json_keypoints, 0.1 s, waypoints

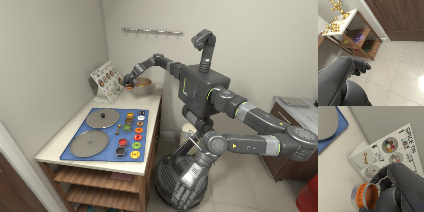R 349 -470 175, -20 -36 -91, 88 -47 0, 31, tips 15 15 124, 15 77 125, 6 45 63, -10 43 56, -22 42 51. L 377 452 168, 0 0 -100, -94 -34 0, 96, tips 15 12 123, 21 -106 124, 4 -106 125, -13 -107 122, -28 -104 102. Base. Camera 620 681 747, -37 -75 -55, -91 41 5
{"right": {"points": [372.8, -426.7, 284.5, 326.4, -458.3, 175.4, 371.5, -482.4, 175.2], "thumb": [14.9, 14.8, 124.3], "index": [15.2, 77.1, 125.3], "middle": [6.3, 44.8, 62.5], "ring": [-9.8, 42.9, 55.8], "little": [-21.7, 41.6, 51.1]}, "left": {"points": [377.0, 452.4, 287.7, 322.6, 432.4, 167.7, 431.8, 471.5, 167.7], "thumb": [15.1, 12.0, 123.1], "index": [21.1, -105.7, 124.2], "middle": [4.0, -106.2, 125.3], "ring": [-12.5, -106.9, 121.6], "little": [-28.1, -104.4, 102.2]}, "base": [0.0, 0.0, 0.000]}

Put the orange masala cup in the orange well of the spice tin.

{"right": {"points": [329.4, -540.1, 284.1, 279.0, -557.7, 175.1, 302.5, -586.1, 175.0], "thumb": [16.1, 36.5, 120.3], "index": [16.9, 55.5, 120.4], "middle": [6.3, 44.8, 62.4], "ring": [-10.0, 42.3, 56.0], "little": [-21.3, 41.6, 51.1]}, "left": {"points": [376.5, 452.5, 287.8, 322.1, 432.4, 167.8, 431.2, 471.6, 167.8]}, "base": [-0.3, 0.3, 0.000]}
